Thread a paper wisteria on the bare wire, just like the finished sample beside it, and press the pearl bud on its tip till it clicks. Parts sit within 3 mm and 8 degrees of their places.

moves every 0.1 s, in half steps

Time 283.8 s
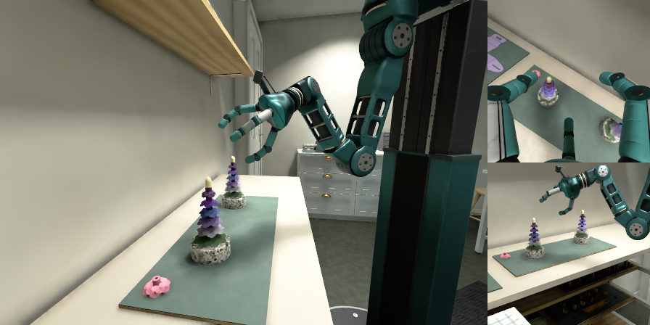C511 R494509382420558488499518598109t500437653i555532652m446531652e583528415

done
